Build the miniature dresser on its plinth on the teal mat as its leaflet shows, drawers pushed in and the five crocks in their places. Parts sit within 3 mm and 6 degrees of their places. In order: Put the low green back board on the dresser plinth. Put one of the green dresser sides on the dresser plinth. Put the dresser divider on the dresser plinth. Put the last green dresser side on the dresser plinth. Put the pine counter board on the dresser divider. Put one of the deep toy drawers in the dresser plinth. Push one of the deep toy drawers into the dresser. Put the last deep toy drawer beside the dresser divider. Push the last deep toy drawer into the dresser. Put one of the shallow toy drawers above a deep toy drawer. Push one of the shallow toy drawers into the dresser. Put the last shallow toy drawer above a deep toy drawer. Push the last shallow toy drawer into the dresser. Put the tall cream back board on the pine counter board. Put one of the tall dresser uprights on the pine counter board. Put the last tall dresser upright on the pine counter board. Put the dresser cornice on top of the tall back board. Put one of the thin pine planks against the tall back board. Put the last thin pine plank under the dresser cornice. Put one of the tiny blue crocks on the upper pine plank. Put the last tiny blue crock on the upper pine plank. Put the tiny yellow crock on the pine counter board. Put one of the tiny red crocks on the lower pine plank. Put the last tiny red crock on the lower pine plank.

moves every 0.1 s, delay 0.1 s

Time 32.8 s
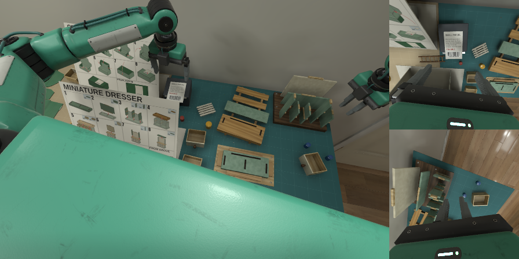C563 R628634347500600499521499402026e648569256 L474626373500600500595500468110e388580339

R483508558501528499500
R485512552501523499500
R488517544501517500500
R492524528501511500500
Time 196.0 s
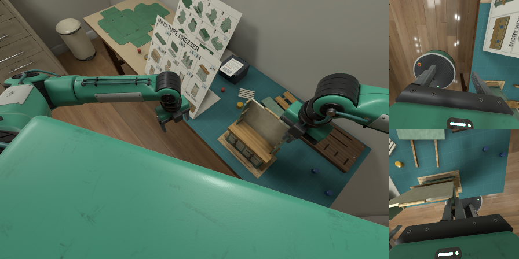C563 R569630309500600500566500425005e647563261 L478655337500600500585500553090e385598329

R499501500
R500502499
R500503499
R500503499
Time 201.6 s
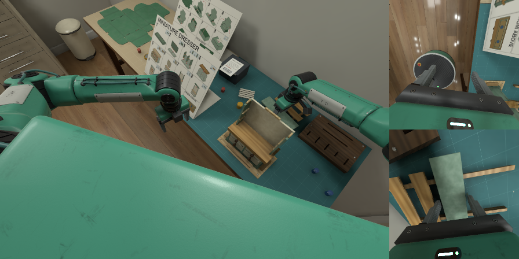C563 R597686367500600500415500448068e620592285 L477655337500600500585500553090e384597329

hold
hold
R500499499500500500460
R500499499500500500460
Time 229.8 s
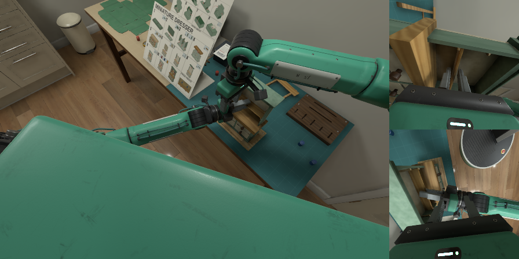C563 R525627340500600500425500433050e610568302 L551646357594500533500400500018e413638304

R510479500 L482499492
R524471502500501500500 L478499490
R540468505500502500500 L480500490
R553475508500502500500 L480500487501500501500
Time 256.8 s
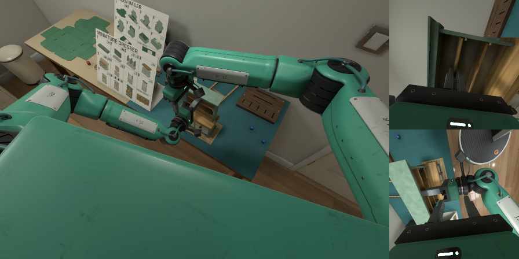C563 R483640348499600500445500416050e570574315 L503659371555499583501600500005e398604333

hold
L501500498
hold
L500500499
hold
L501499499
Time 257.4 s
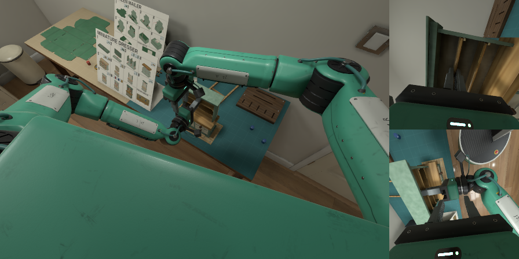C563 R483640349499600500445500416050e570574315 L503659372555499583501600500005e398604333

hold
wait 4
R511501494500498500500 L500499498
R523503488500495500500
R537506481500492500500
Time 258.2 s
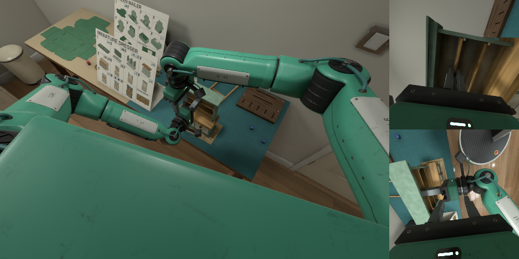C563 R486641347500600500447500415050e575574314 L503659371555499583501600500005e398604332

R547508476500489500500
R553509474500486500500 L501499499
R555509473500484500500
R555509472500482500500
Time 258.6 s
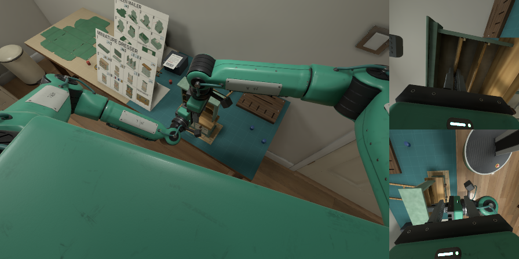C563 R507645337499600501464500407050e597574307 L503659371555499583501600500005e397604333

R555509472500481499500
R555510473499481499500
R556510473499481499500
R556510473500481499500
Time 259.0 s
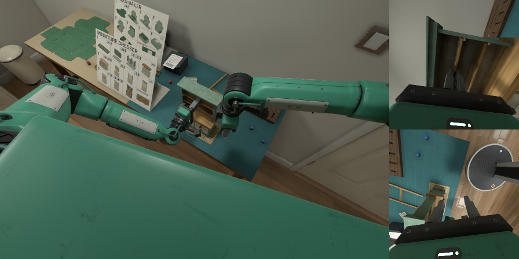C563 R531649326499600500492500400050e619573294 L502659371555499583501600500005e397604333

R556510472500481500500
R555511473500482500500e540491458
R554512473500482499500e535490458
R549516475499484499500e529494460
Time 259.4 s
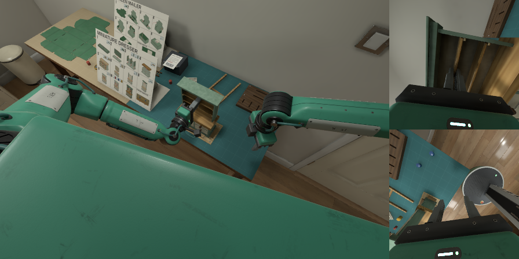C563 R558655313500600501524501403050e638569275 L502659372555499583501600500005e397604333

R542519479499488499500e523499464
R530519485500492499500e514502475
R518516490500496500500e507502486
R507508496500498500500e502502495
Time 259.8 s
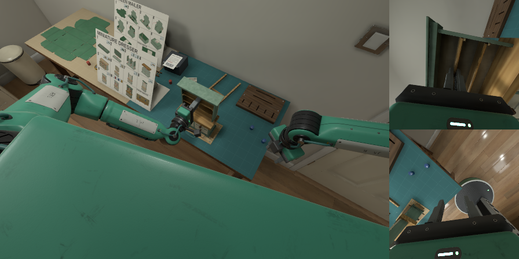C563 R572663306500600500537500407050e645569263 L502659372555499583501600500005e397604333

R501502499
hold
hold
hold
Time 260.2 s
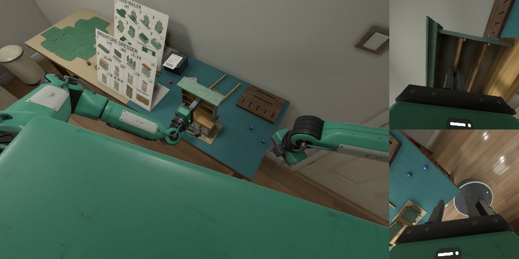C563 R573664306500600500537500407050e645569263 L502659372555499583501600500005e397604333

hold
R499499499
R498499500
hold
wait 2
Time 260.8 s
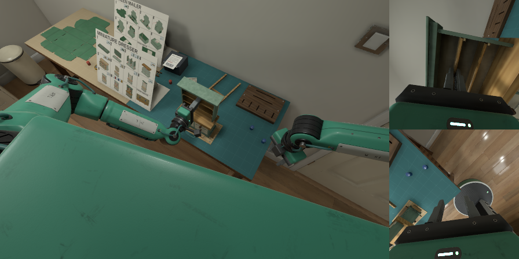C563 R572664306500600500537500407050e645570263 L502659372555499583501600500005e397604333

L500499499500500500513
hold
hold
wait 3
L496499494
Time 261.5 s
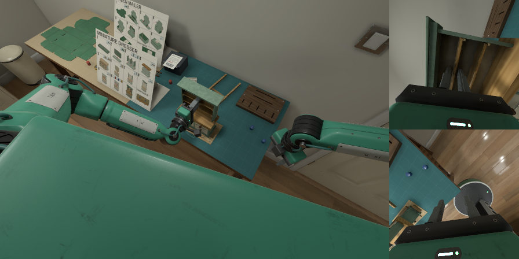C563 R572664306500600500537500407050e645570263 L502659372555499583501600500018e397604333

L490499486
L485500478
L483500472
L489500470501500501500e493503494
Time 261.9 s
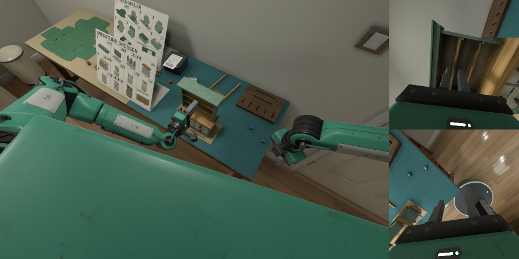C563 R572664306500600500537500407050e645570263 L497659363555500583501600500018e392604329

L502501473502502504500
L520504473504504510500
L536507471506506516500e526512506
L547508467508509521500e535511510
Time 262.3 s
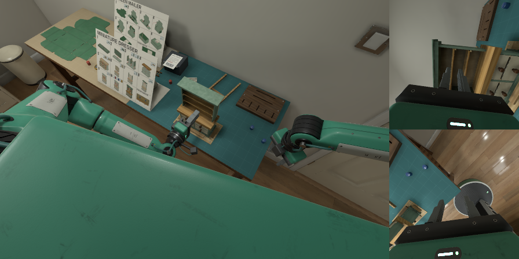C563 R572664306500600500537500407050e645570263 L505661351560503580486599506018e397608330

L551508465510512524500e540510512
L552509463512514526500e544507513
L553509463515516527500e548504513
L552510466516518527500e550499514
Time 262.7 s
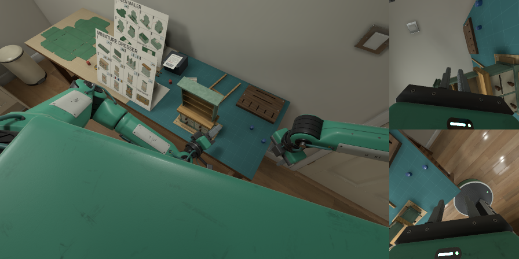C563 R572664306500600500537500407050e645570263 L528665335571515569454583530018e416612335

L551513471517519527500e552493515
L548517478519521526500e552488515
L545521487520522525500
L542526498520523523500e539489507
